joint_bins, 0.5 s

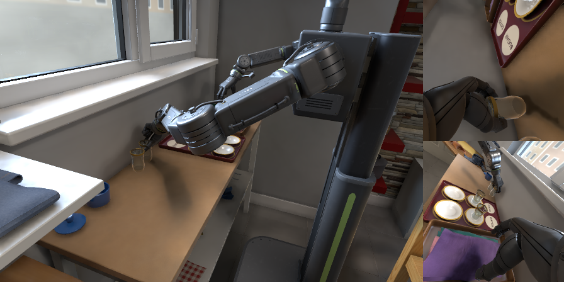R joints 76 85 -93 110 108 -44 -43, 436 -332 151, 0 0 -100, 57 82 0, 70, tips 13 -2 105, 20 80 106, 6 81 105, -8 34 55, -18 33 50. L joints 58 36 -81 88 27 -39 1, 618 119 65, 50 28 -82, -50 87 0, 38, tips 13 -12 105, 20 -62 105, 5 -63 105, -8 -35 48, -18 -34 43. Torso joints 745. Base. Camera 107 874 514, 28 -86 -43, -94 -34 5

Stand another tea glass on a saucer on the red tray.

128 128 128 128 128 128 128 220 128 128 128 128 128 128 128 128 128 128 128 128 128 128 128 130 136 131 162 122 103 140 74 128 128 128 128 128 128 128 128 128 128 128 128 128 128 128 128 128 128 128
